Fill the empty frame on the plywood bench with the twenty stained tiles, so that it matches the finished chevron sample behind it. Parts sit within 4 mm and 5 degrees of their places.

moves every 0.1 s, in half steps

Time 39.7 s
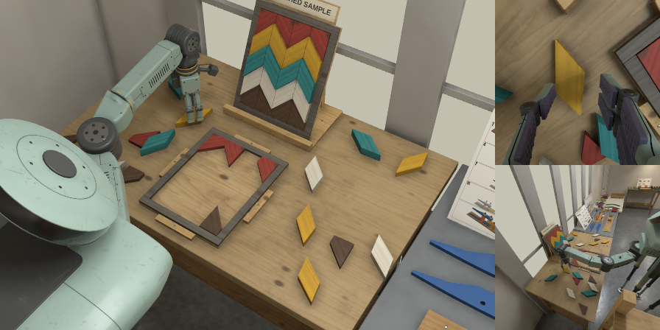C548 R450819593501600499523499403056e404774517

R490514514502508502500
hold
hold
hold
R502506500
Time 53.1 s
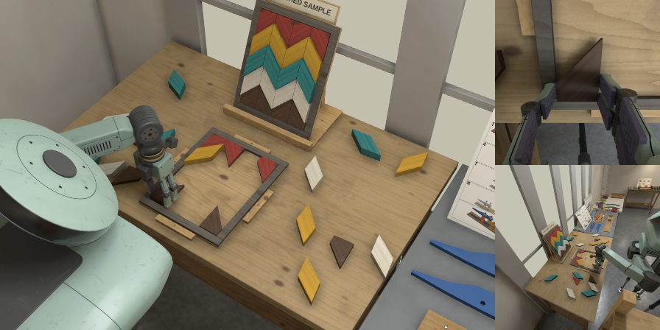C548 R434822517500600500582500442054e353764476

R500512500
R496506500
hold
R496502500
hold
hold
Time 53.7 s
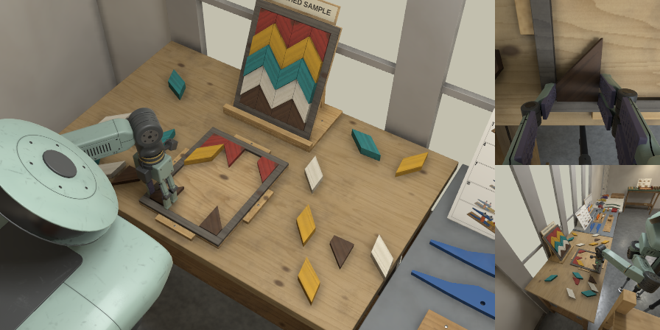C548 R433823517500600500582500442054e352765475

R498502500500500500510
R498502500500500500508
hold
R500500500
hold
hold
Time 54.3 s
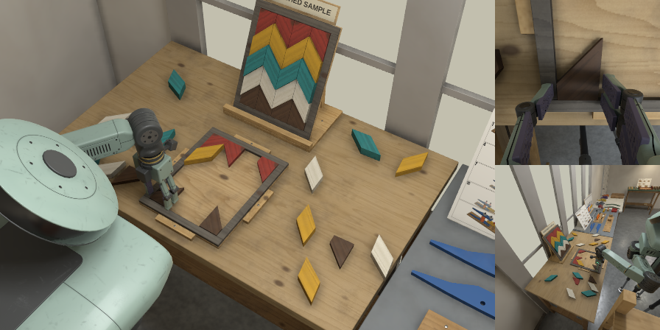C548 R433823517500600500582500442062e352765475

R498488502500502500500
R492474504500504500500
R475464515500512500500
R455464529500524500494
R426474550500540500500
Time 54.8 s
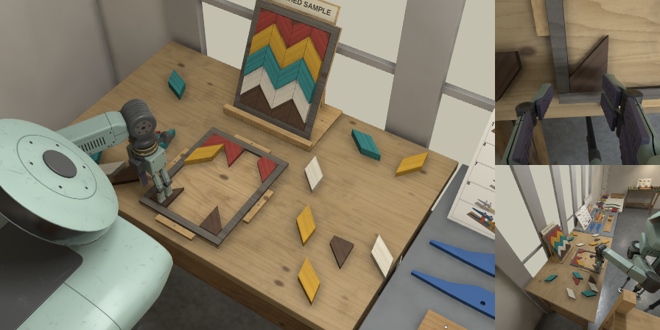C548 R428817520500600500576500435062e351765473

R404488565500554500500
R388502572500560502500e481522473
R383508576500564502500e487510478
R390512570502560502500e488518486
R410518559502550502500e494510494
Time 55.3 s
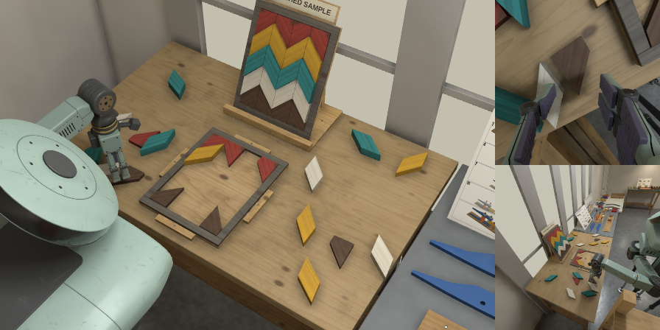C548 R404816536501600499538499408056e346772468

R437520542502534502500e498492492
R461516527502520502500e500488494
R484510511502510502500e500494496
hold
hold
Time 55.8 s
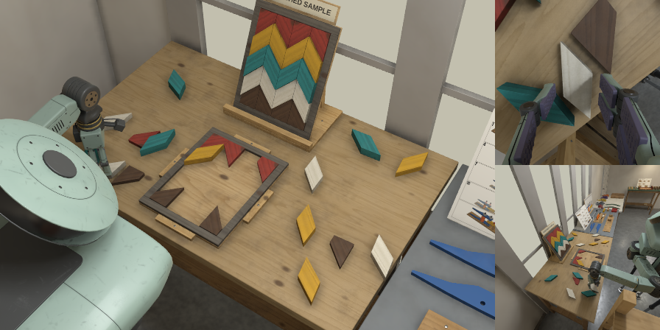C548 R392820544500600500516500401056e346771467

R500500500
R500502500
R500508500500498500500
R500516500
R500520500
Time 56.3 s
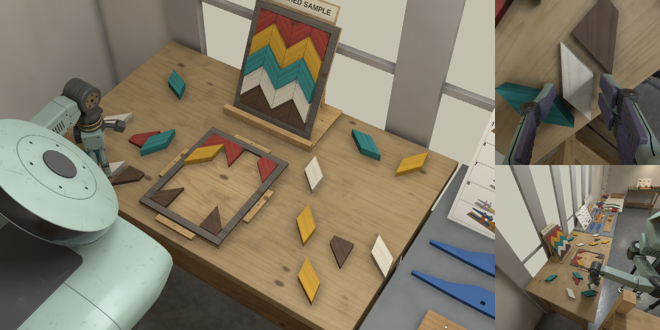C548 R391821544500600500517500402056e346772467

R500520500
R500514500
hold
R500502500
R500500500500500500482
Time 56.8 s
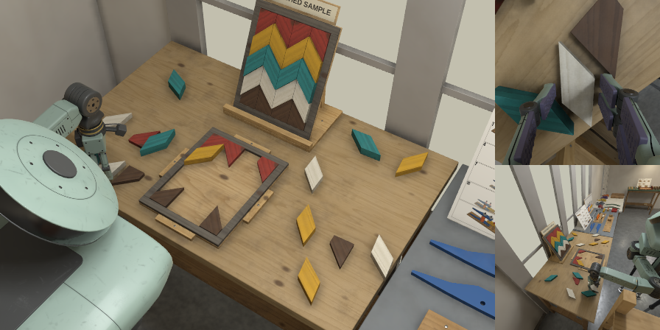C548 R392825544500600500517500402056e345773467

hold
hold
hold
hold
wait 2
R500500500500500500495
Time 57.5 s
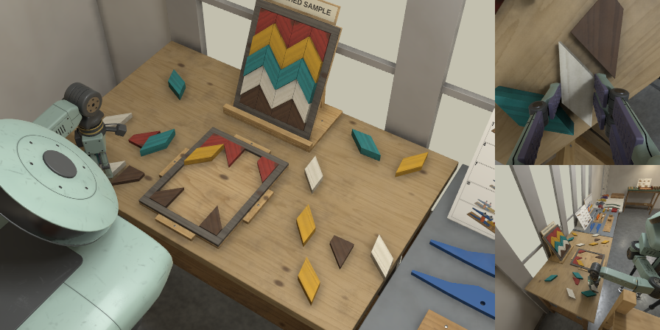C548 R391824544500600500517500402041e345773467

hold
hold
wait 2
R506486498
R516470497
R542450489
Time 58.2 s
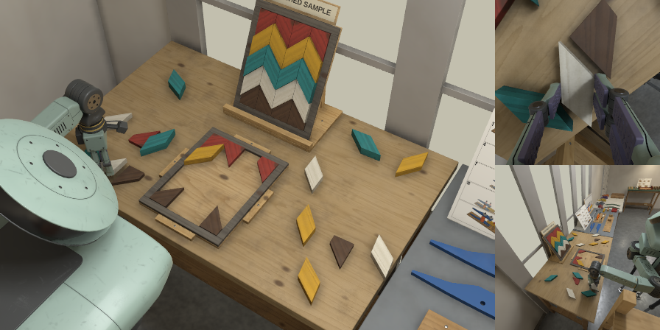C548 R393822544500600500517500402041e346772467

R571444482
R603452475
R625470468
R635490466
R637504466
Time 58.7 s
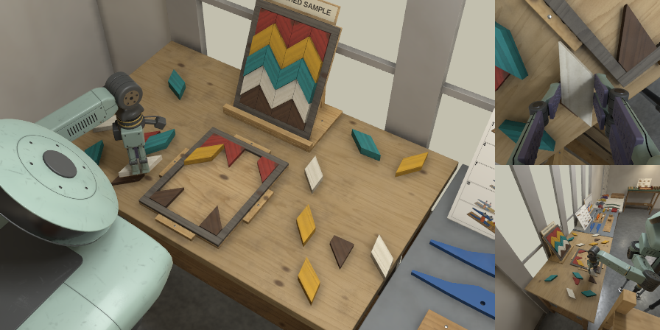C548 R423812536499600500517500402041e354763476

R625516468
R605524473
R573528482
R544526489
R518514497
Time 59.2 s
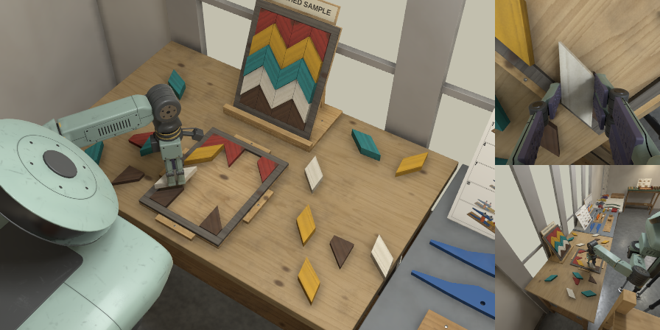C548 R442818531499600500517500402041e363761488

R506504498
hold
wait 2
R500504500
R500506500
R500508500
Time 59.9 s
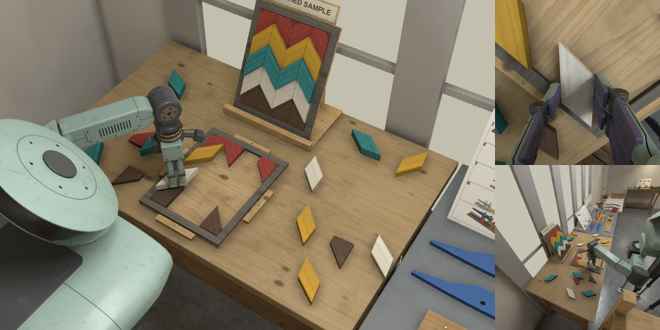C548 R443819531500600500517500402041e363762488

R500510500
R500512500
R500512500
R500512500
R498510500
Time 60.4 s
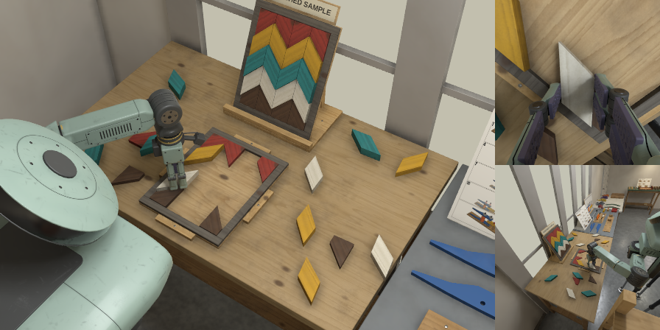C548 R443822531500600500517500402041e363763489

R494506498
R492502496
hold
hold
hold
